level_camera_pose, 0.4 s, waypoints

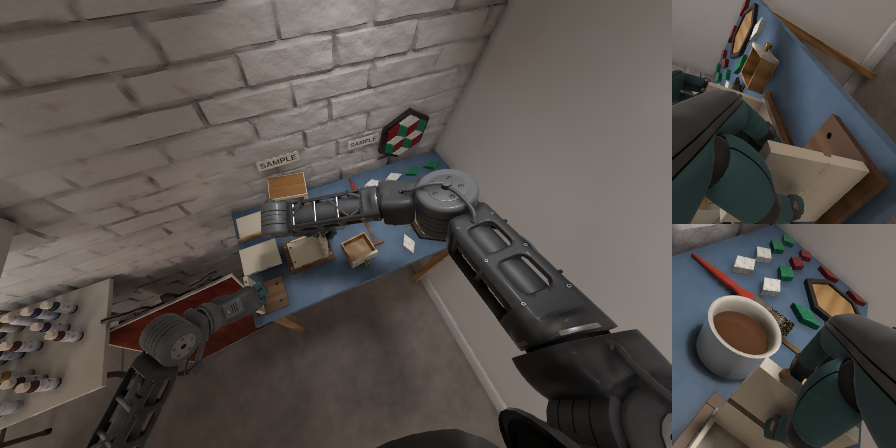R -46 643 319, 3 100 1, 89 -3 46, 9, tips 15 31 125, 20 56 126, 1 54 125, -13 53 122. L -234 648 117, -16 90 40, -93 0 -38, 18, tips 15 -31 124, 21 -63 126, 4 -64 126, -12 -64 122. Camera 736, 0 88 48, 100 0 0
R489661330503600501589497546009t500500500i500500500m500500500r500500500 L442662279484590540407500462018t500500500i500500500m500500500r500500500

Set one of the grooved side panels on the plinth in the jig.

R489652329503600501589497545064t500470500i501534499m499533500r498535500 L442662279483590540407499463000t500494500i500510500m500510500r500509500
